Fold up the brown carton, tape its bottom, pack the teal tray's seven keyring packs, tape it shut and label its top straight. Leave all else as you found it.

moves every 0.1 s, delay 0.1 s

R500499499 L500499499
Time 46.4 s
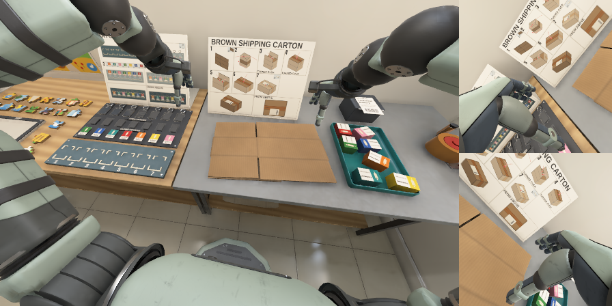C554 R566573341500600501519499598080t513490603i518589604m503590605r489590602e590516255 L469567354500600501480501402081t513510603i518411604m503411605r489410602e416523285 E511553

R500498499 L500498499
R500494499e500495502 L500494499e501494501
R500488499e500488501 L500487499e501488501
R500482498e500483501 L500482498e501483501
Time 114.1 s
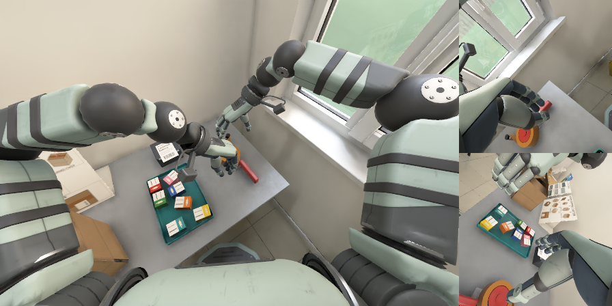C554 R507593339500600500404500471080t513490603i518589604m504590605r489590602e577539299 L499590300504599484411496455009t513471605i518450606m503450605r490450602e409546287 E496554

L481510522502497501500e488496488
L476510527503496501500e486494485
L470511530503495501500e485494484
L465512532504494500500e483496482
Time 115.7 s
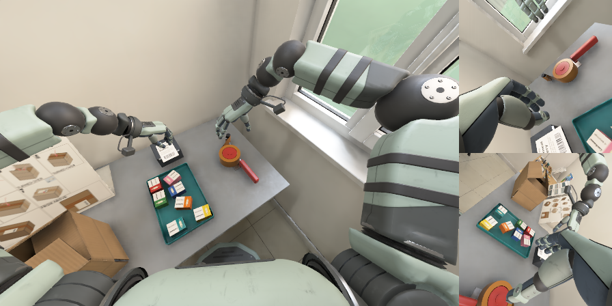C554 R507593339500600500404500471080t513490603i518589604m504590605r489590602e577539299 L445607338507600506428509431009t513471605i518450606m503450605r490450602e388545261 E496554

hold
hold
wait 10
R509523500500493500500t500507502i500498501m500498500r500498500 Lt500501500i500499500m500499500r500498500
R518547502500486500500t500510501i500495501m500495500r500495500 Lt500505500i500495500m500495500r500495500
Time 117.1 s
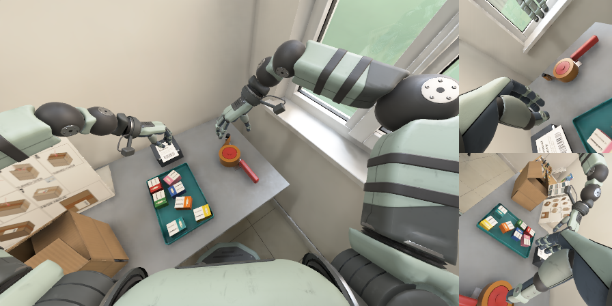C554 R507593339500600500404500471080t513490603i518589604m504590605r489590602e577539299 L445607338507600506428509431009t513471605i518450606m503450605r490450602e388545261 E496554

R522556503500483501500t500513501i500492501m500492500r500492500 Lt500508500i500492500m500492500r500492500
R522555504500483501500t500512500i500490500m500490500r500490500 Lt500511500i500490500m500490500r500490500
R521555503500484500500t500505500i500490500m500489500r500489500 Lt500512500i500489500m500489500r500489500
R521554502500484500500t500505500i500490500m500489500r500489500 Lt500512500i500489500m500489500r500488500
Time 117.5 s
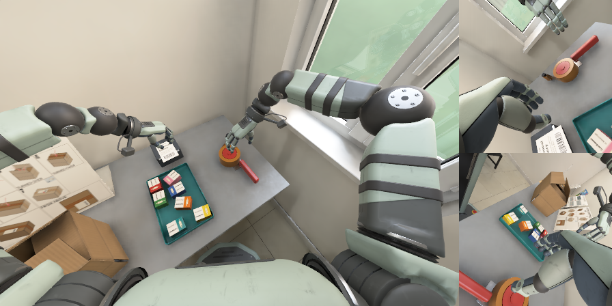C554 R516619341500600499415499447062t513504604i518579605m504580605r490580602e574549304 L445607338507600506428509431027t513480605i518441606m503441605r489441602e388545261 E496554

R521554502500484500500t500504500i500495500m500495500r500495500 Lt500509500i500491500m500491500r500491500
R519551502501485500500i500496500m500495500r500496500
R512532501501490500500t500509500i500496500m500498500
R505510500t500501500i500499500m500499500r500499500
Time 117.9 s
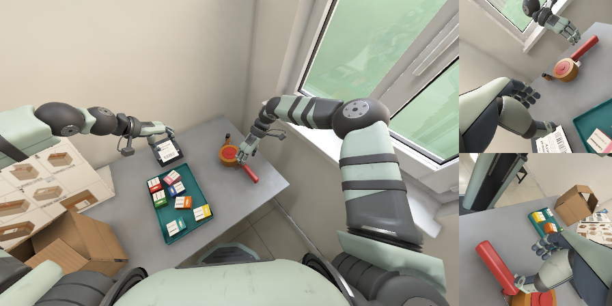C554 R523639342500600500428500431051t513508604i517572605m504572605r490572602e569556308 L445607338507600506428509431046t512490605i518431606m503431605r489431602e388545261 E496554

Ri500499500m500499500r500499500
hold
hold
hold
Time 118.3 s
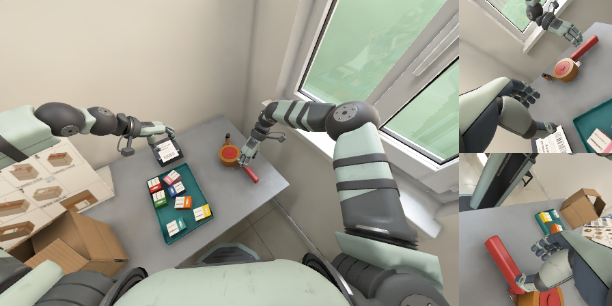C554 R524642342500600500430500428047t513510604i517570605m504570605r490571602e567557309 L445607338507600506428509431048t512491605i518430606m503430605r489430602e388545261 E496554

hold
R501499500
L501499499
hold
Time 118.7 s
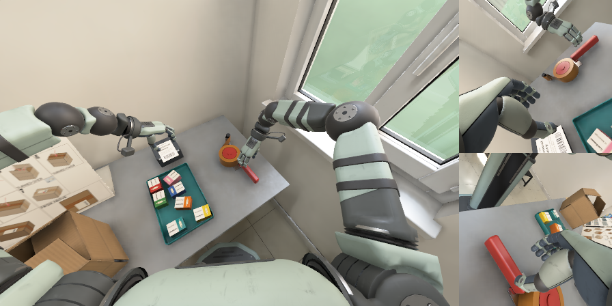C554 R524642342500600500430500429048t513509604i517570605m504570605r490571602e567557309 L445607338507600506428509431048t513491605i518430606m503430605r489430602e388545261 E496554

hold
R500511498
R500522497
R501527497
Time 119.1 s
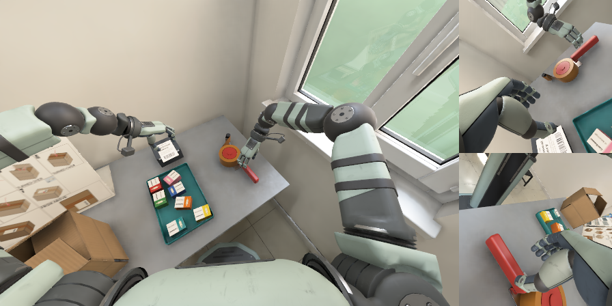C554 R524645342500600500430500429048t513509604i517570605m504570605r490571602e567559309 L445607338507600506428509431048t513491605i518430606m503430605r489430602e388545261 E496554

R501526498
R501526497
R500524497
R501514498
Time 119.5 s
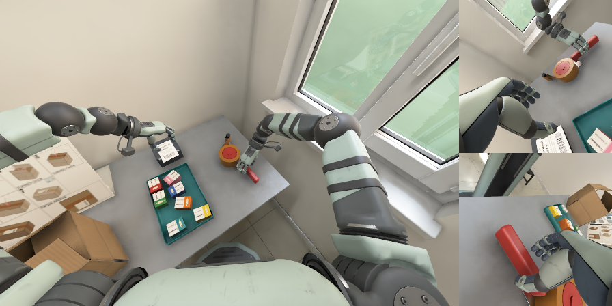C554 R524657342500600500430500429048t513509604i517570605m504570605r490571602e565566310 L445607338507600506428509431048t512491605i518430606m503430605r489430602e388545261 E496554

R501504499
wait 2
Rt500502500i500498500m500498500r500498500
Rt500505500i500495500m500495500r500495500
Rm500495500r500495500
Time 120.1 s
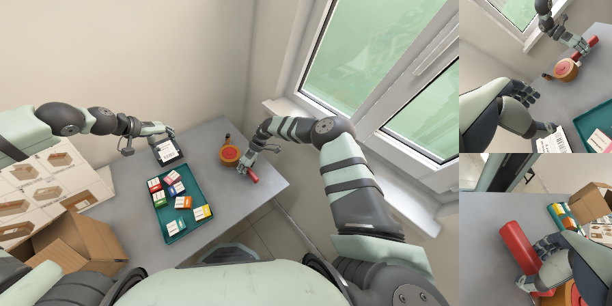C554 R524660342500600500430500429047t513509604i517569605m504570605r490570602e565569311 L445607338507600506428509431048t513491605i518430606m503430605r489430602e388545261 E496554

Rt500505500i500495500m500495500r500495500
Rt500504500i500495500m500495500r500495500
Rt500504500i500495500m500495500r500495500
Rt500504500i500495500m500495500r500495500
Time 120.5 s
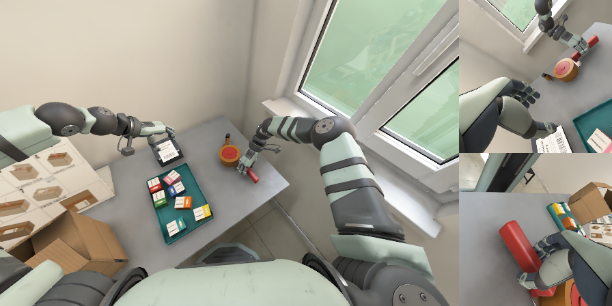C554 R524660342500600500430500429035t513515604i517563605m504563605r490564602e565569311 L445607338507600506428509431048t513491605i518430606m503430605r489430602e388545261 E496554

Rt500504500i500495500m500495500r500495500
Rt500504500i500495500m500495500r500495500
Rt500504500i500497500m500495500r500495500
Rt500504500i500501500m500495500r500495500
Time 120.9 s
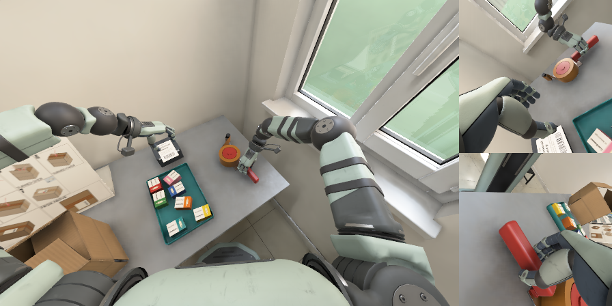C554 R524659342500600500430500429025t513520604i517558606m504557605r490558602e565569311 L445607338507600506428509431048t513491605i518430606m503430605r489430602e388545261 E496554

Rt500504500i500501500m500495500r500495500
Rt499505500m500495500r500495500
Rt500507498i500494499m500497499
Rt502523491i500485495m500493496
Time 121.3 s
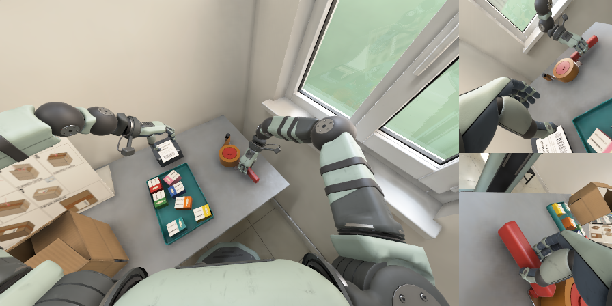C554 R524659342500600500430500429020t513523605i517558606m504553606r490552602e565569311 L445607338507600506428509431048t513491605i518430606m503430605r489430602e388545261 E496554

Rt504536482i499478492m500489494
Rt505538479i499477491m500487494r501493497
Rt505538479i500476490m501486494
hold
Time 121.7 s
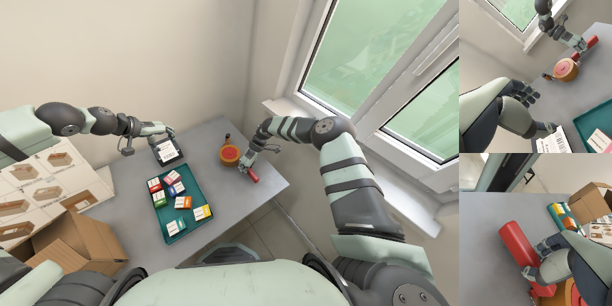C554 R524660341500600500430500429016t513526604i515555605m503553605r490550602e565569311 L445607338507600506428509431048t513491605i518430606m503430605r489430602e388545261 E496554

hold
Rt504537478r500495498
R500499498500502500500
R494499494500512500500
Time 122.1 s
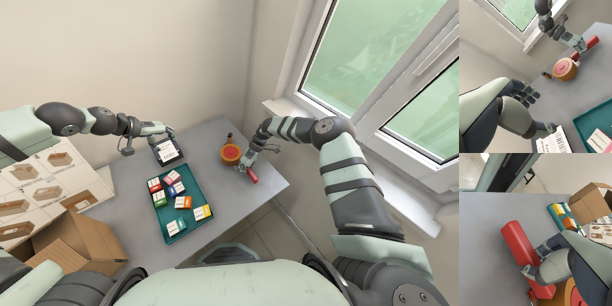C554 R524660341500600500430500428015t515526604i513554605m504552605r490549602e565569311 L445607338507600506428509431048t513491605i518430606m503430605r489430602e388545261 E496554

R488499490500523500500t502537479
R486499489500528500500 L501499499
R485499490500529501500e532511492
R483499492501530501500e529513492
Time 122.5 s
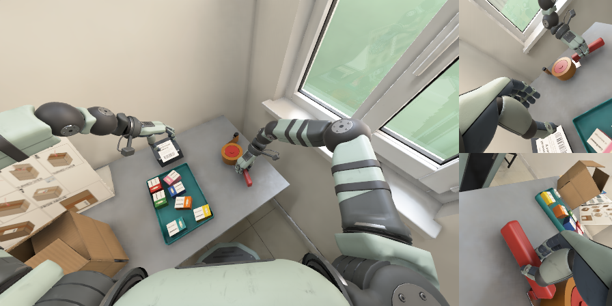C554 R519660338500600500410500456015t514526604i513554605m504552605r489549602e578571308 L445607338507600506428509431048t513491605i518430606m503430605r489430602e388545261 E496554

R482499495501530500500e521511494
R481499497500529500500e513512496
R481499498500529500500
R482499500500529500500t502537479i503476489m500486493
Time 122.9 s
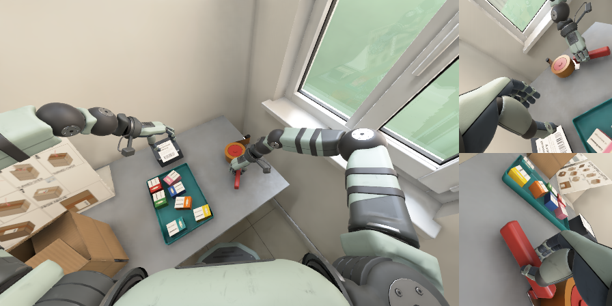C554 R511660337500600500400500498015t514526604i513554605m504552605r489549602e585576305 L445607338507600506428509431048t513491605i518430606m503430605r489430602e388545261 E496554

R482499503500529500500
R482499505500529500500
R482499506501529500500i498479492
R483499509501529500500i496481492m501487494e485509505
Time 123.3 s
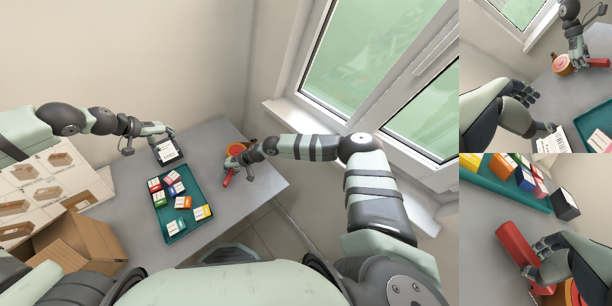C554 R504660338500600499407500536015t514524604i521553605m503552605r489550602e583578306 L445607338507600506428509431048t513491605i518430606m503430605r489430602e388545261 E496554

R484499511500529500500i495483493
R487499513500529500500
R488499513500529500500i499481492
R489499515500529500500
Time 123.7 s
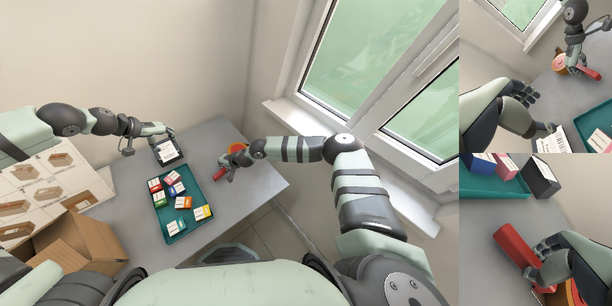C554 R497660343500600500431500572016t511524604i517553605m502552605r489552602e575581309 L445608338507600506428509431048t513491605i518430606m503430605r489430602e388545261 E496554

R491499516501529500500e467508505
R493499517501530500500e465510503
R495499518500530500500e462510501
R496499519500529500500
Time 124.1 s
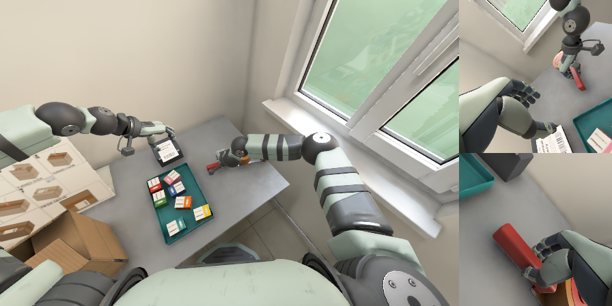C554 R492659350499600500469500595015t511524604i518553605m502552605r489552602e562583311 L445607338507600506428509431048t513491605i518430606m503430605r489430602e388545261 E496554

R498499517500527500500
R500499510500517500500t506539479
hold
R502499499500501500500
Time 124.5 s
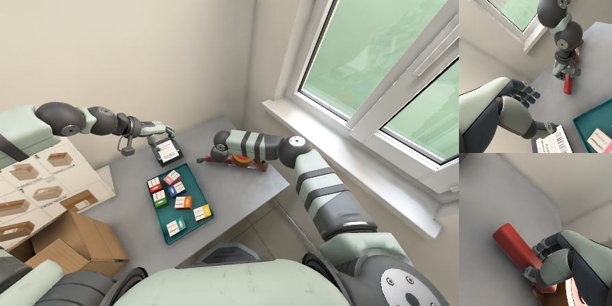C554 R491660358499600500505500600015t511524604i518553605m502552605r489552602e548586310 L445607338507600506428509431048t513491605i518430606m503430605r489430602e389545261 E496554

hold
Rt504531487i499485494m502489495r501494498
Rt501511497i500495499m501496499r500498499
Rt500499500i500501500m499500500r500501500
Rm499501500
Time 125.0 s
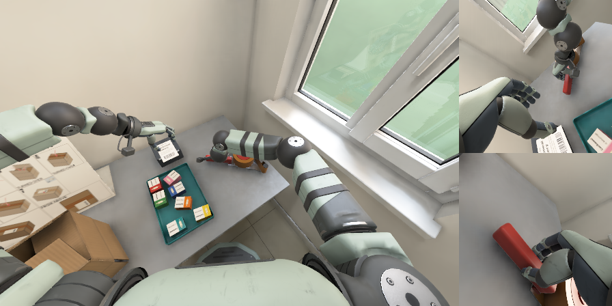C554 R491660358500600500505500600017t511523604i518553605m503553606r489552602e547586310 L445607338507600506428509431048t513491605i518430606m503430605r489430602e388545261 E496554

Ri500501500r500501500
Rt500500499i500501500m500501500r500501500
Rt500498500i500503500m500503500r500503500
Rt501494500i500507500m500508500r500508500
Rt501492500i500510500m501510499r500510500
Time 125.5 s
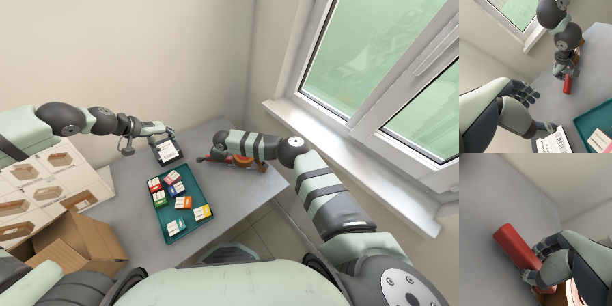C554 R491660357499600500505500600022t511521604i518556605m502555606r489554603e547586310 L445607338507600506428509431048t513491605i518430606m503430605r489430602e388545261 E496554

Rt501491500i500511500m501510499r500511500
R501499499t501492500i500510500m501509500r501510500
Ri500506500
Ri500502500
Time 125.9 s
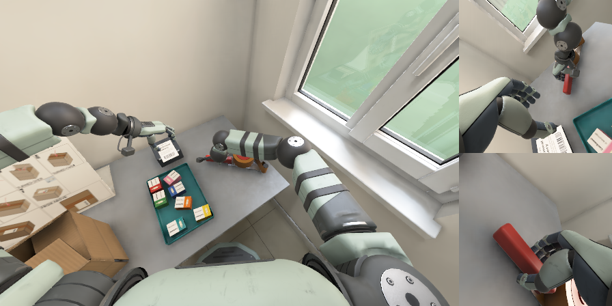C554 R491660357499600500505500600043t512512604i518568605m503566605r489566603e547586310 L445607338507600506428509431048t513491605i518430606m503430605r489430602e388545261 E496554

hold
R501496499
R501478499
R502460499500501501500
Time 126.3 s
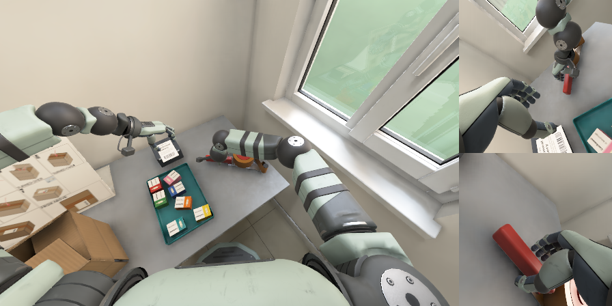C554 R491658357500600500505500600048t512509604i518570605m503569605r490570603e547585310 L445607338507600506428509431048t513491605i518430606m503430605r489430602e388545261 E496554

R508458497499503504500
R515465494498505509500e524473503
R525476490496508516500e542475502
R532485486495511521500e557485495
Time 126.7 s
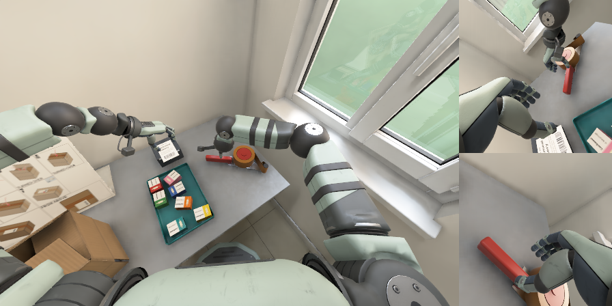C554 R495641356489599499511503599048t512509604i518570605m503569605r490570603e554575312 L445607338507600506428509431048t513491605i518430606m503430605r489430602e388545261 E496554

R535490484494512524500e565500490
R535490484494512525500
R535491484494513526500
R535492483494513526500
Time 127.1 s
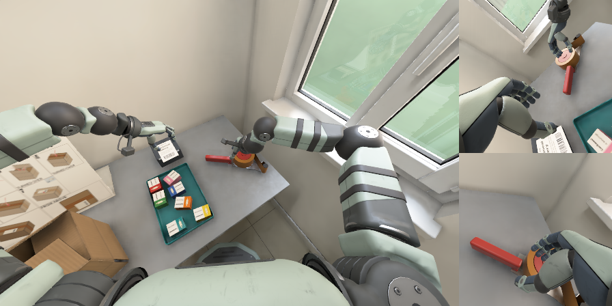C554 R508637349454589496525517595048t512509604i518570605m503569605r490570603e580573307 L445607338507600506428509431048t513491605i518430606m503430605r489430602e388545261 E496554

R535491484494512525500
R534491484494512525500
R534492484494513526500
R534493483494513526500
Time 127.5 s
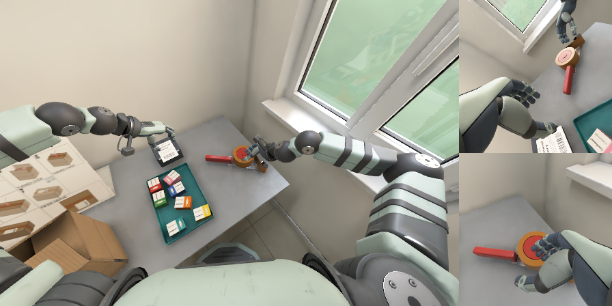C554 R522632343424564501532537587048t512509604i518570605m503569605r490570603e607578291 L445607338507600506428509431048t513491605i518430606m503430605r489430602e388545261 E496554

R533493483494513525500
R533492483494513525500
R533492483494513526500
R530493485495512524500
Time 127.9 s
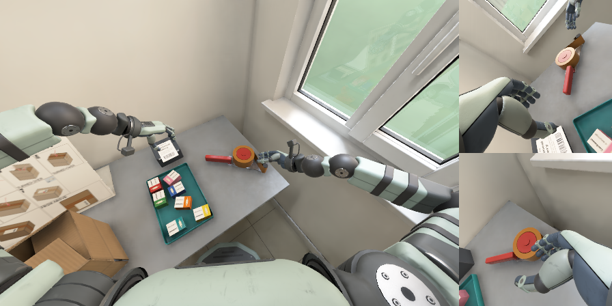C554 R536628336406532514531556577048t513509604i518570605m503570605r490570603e622581268 L445607338507600506428509431048t513491605i518430606m503430605r489430602e388545261 E496554

R518496490497507515500
hold
R500500500
hold
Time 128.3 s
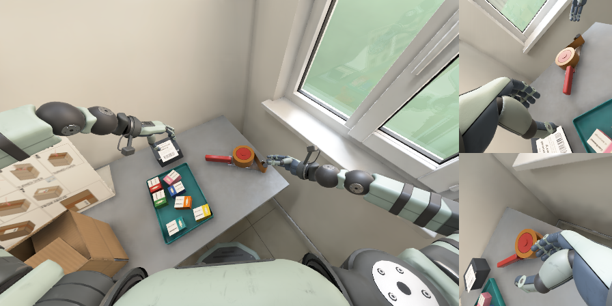C554 R543626333404515522526564572048t512509604i518570605m503569605r490570603e626579255 L445607339507600506428509431048t513491605i518430606m503430605r489430602e388545262 E496554

Rt500499500i500501500m500501500r500501500 L503502500
Rt500495500i500504500m500505500r500505500 L517514505500495501500
R499499499t500492500i500508500m500508500r500508500 L533527513499489502500
Rt500490500i500510500m500510500r500510500 L540534518498486502500
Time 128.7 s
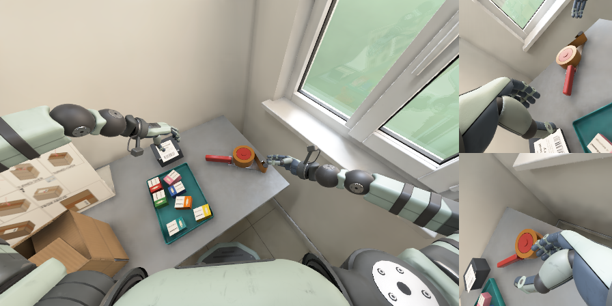C554 R543626334404515522526564572053t512506604i518572605m503572605r490573603e627579256 L450612341505600505432508427048t513491605i518430606m503430605r489430602e390545265 E496554

Rt500489500i500510500m500511500r500511499 L541535518499486501500
Rt500489499i500507500m500511500r500510499 L541534517499487501500
R499499499t500491499i500507499m500509500r500508500 L540534516499487502500
R499499499i500506499r500506500 L540534517499487502500
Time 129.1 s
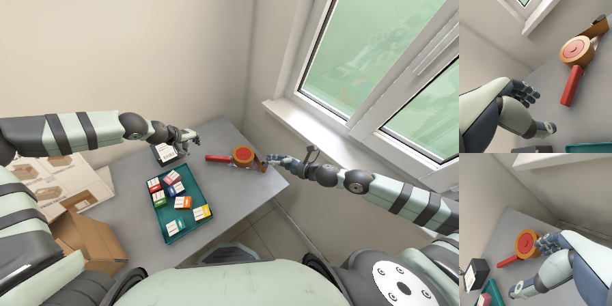C554 R542626333404515522526564572079t512493604i518584605m503586606r490586602e626579255 L468627348502600503448504415048t513491605i518430606m503430605r489430602e404545283 E496554

L540534518499486501500e549522536
R498499499 L540534518499486501500e551527531
L537532515499488501500
L523519508500493501500
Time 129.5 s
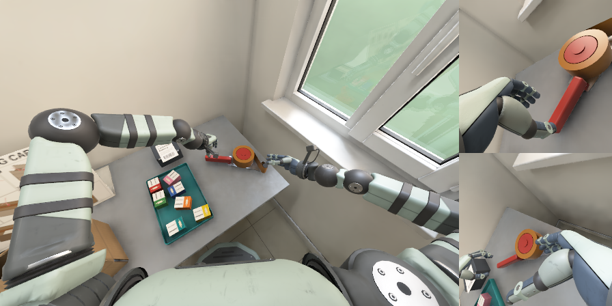C554 R542626334404515522526564572080t512489603i518590604m503589606r490590602e626579256 L486642356500600500466500406048t513491605i518430606m503430605r489430602e426553298 E496554

R499499499 L507505502
hold
hold
hold
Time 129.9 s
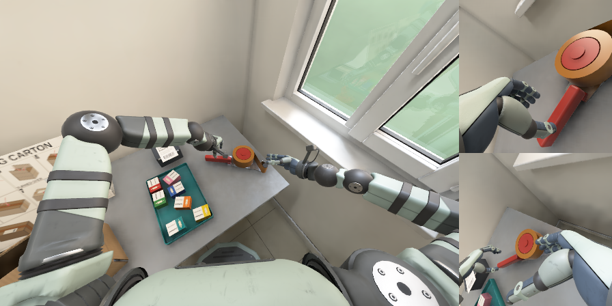C554 R542626334404515522526564572080t512489603i518590604m503589606r490590602e626579256 L489646358499600500470500405048t513491605i518430606m503430605r489430602e434557302 E496554

hold
L499500499
hold
hold
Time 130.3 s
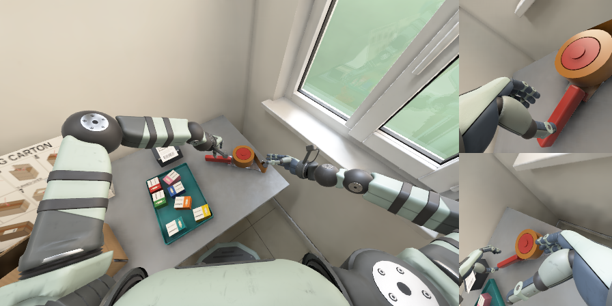C554 R542626334404515522526564572080t512489603i518590604m503589606r490590602e626579256 L489646358499600500470500405048t513491605i518430606m503430605r489430602e434557302 E496554

hold
hold
L499508499500499500500
L499518498
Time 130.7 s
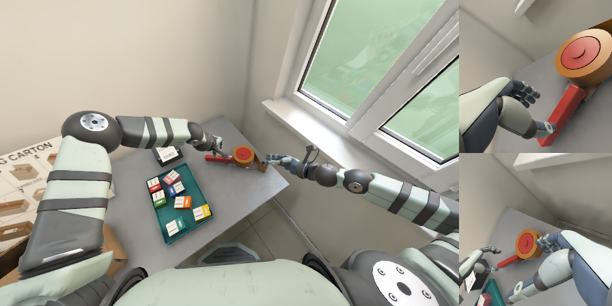C554 R542626334404515522526564572080t512489603i518590604m503589606r490590602e626579256 L489646358499600500470500405048t513491605i518430606m503430605r489430602e434557302 E496554

L499522498
L500521498500500499500
L500521498
L500520498
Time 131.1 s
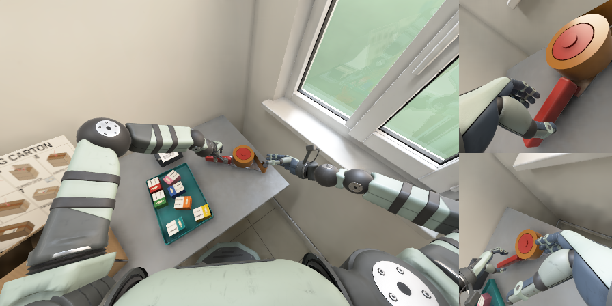C554 R542626334404515522526564572080t512489603i518590604m503589606r490590602e626579256 L489656357500600500471500404048t513491605i518430606m503430605r489430602e435563303 E496554

L499512499
hold
L499500499
hold
Lt500497500i500501500m500502500r500502500
Lt500494500i500505500m500505500r500505500
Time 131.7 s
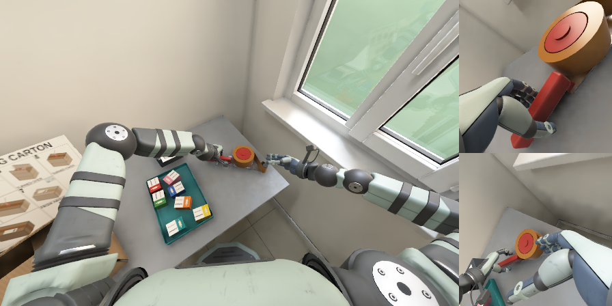C554 R542626334404515522526564572080t512489603i518590604m503589606r490590602e626579256 L489660357500600500471500404048t513491605i518430606m503430605r489430602e436567304 E496554

hold
Lt500495500i500505500m500505500r500505500
Lt500496500i500505500m500505500r500505500
Lt500496500i500506500m500505500r500505500
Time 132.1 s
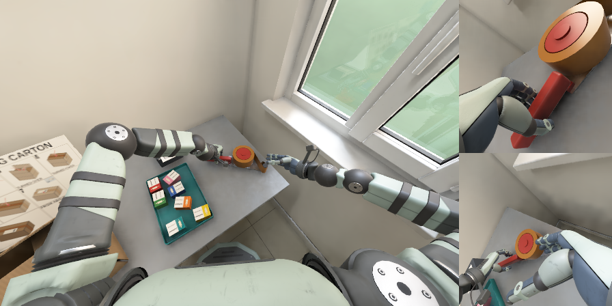C554 R542626334404515522526564572080t512489603i518590604m503589606r490590602e626579256 L489660357500600500471500404036t513485605i518436606m503436605r489436602e436567304 E496554

Lt500495500i500506500m500505500r500505500
Lt500495500i500506500m500505500r500505500
Lt500495500i500506500m500505500r500505500
Lt500495500i500506500m500505500r500505500
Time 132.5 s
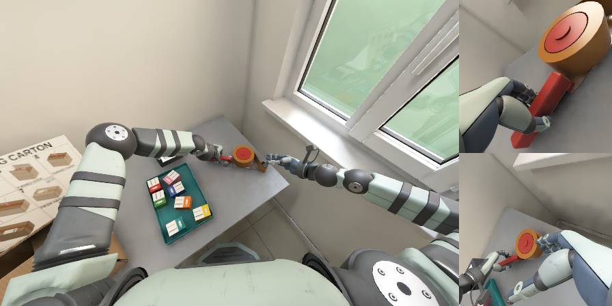C554 R542626334404515522526564572080t512489603i518590604m503589606r490590602e626579256 L489660357500600500471500404024t513480605i518443606m503442605r489442602e436567304 E496554

Lt500499500i500506500m500505500r500505500
Li500501499m500505500r500505500
Lt500500499m500505500r500505500
Lm500505500r500505500
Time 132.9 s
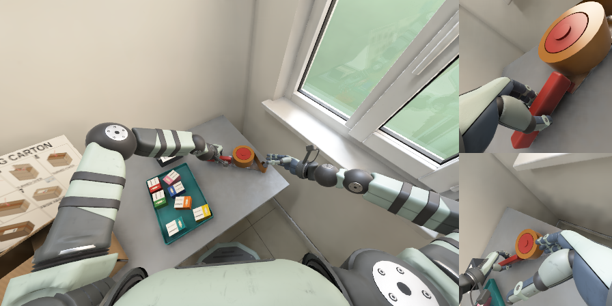C554 R542626334404515522526564572080t512489603i518590604m503589606r490590602e626579256 L489660357500600500471500404020t513480605i518445606m503448605r489448602e436567304 E496554

Lt500489498i499507499m500502499r500505500
Lt502472491i499515496m500505497r500503500
Lt505460481i499522491m501510495
Lt505458477i499524489m501512494r501507497
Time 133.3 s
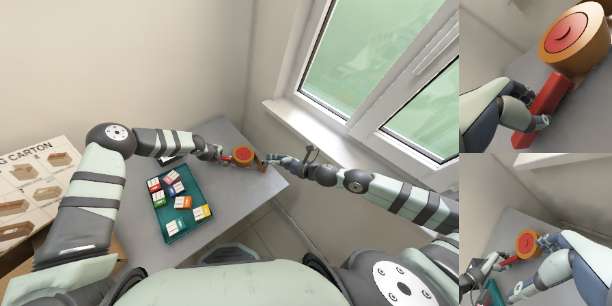C554 R542626334404515522526564572080t512489603i518590604m503589606r490590602e626579256 L489660357500600500471500404016t513477605i517447605m503449605r489451603e436567304 E496554

Li500525488m501513494
L499499499r501508497
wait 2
L501489500502502504500
L503479500504505508500
L505479501507510507500
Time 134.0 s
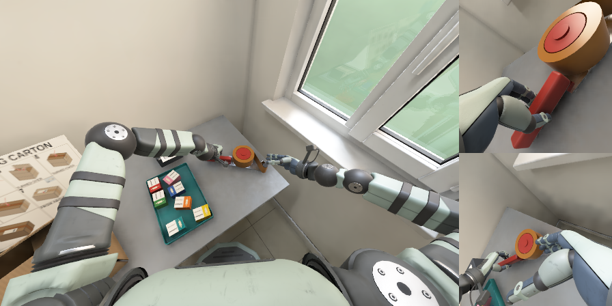C554 R542626334404515522526564572080t512489603i518590604m503589606r490590602e626579256 L489659357498600501469500405015t514476605i516447605m505449605r489452603e437565303 E496554

L503483501509514503500e493492498
L501486501510516501500t502460478i500527487
L500487503510518500500
L501488502510518500500
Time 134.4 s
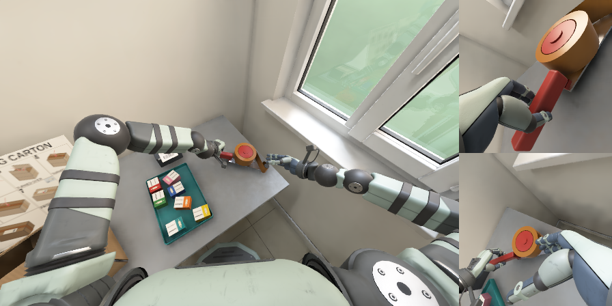C554 R542626334404515522526564572080t512489603i518590604m503589606r490590602e626579256 L491651359492599514452509413015t517475604i516446606m505449605r490454602e435560302 E496554

L502488501510518500500
L501487502510518500500
L501488502510518500500t498461478
R499500499 L500488501511518500500
